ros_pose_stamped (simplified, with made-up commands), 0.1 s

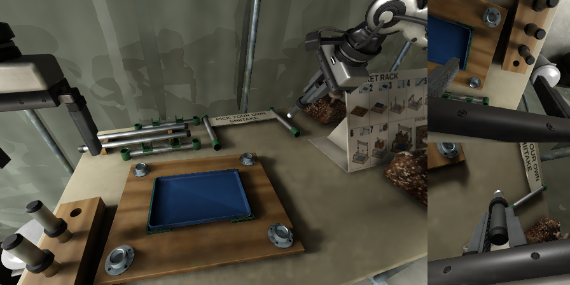R 498 -367 251, 52 0 -85, 85 -11 52, 21. L 369 164 264, 0 0 -100, 0 100 0, 110. Base. Camera 125 -20 426, 78 -18 -60, -23 -97 0
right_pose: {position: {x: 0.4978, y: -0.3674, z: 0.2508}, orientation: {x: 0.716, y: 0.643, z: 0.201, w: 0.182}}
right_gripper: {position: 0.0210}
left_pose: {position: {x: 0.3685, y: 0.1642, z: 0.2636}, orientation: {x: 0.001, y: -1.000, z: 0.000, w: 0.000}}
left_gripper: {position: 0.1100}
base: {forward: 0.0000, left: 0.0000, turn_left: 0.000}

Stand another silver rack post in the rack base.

right_pose: {position: {x: 0.4977, y: -0.3674, z: 0.2513}, orientation: {x: 0.716, y: 0.643, z: 0.201, w: 0.183}}
right_gripper: {position: 0.0001}
left_pose: {position: {x: 0.3694, y: 0.1764, z: 0.2556}, orientation: {x: 0.036, y: -0.999, z: 0.000, w: 0.000}}
left_gripper: {position: 0.0700}
base: {forward: 0.0001, left: 0.0000, turn_left: 0.000}
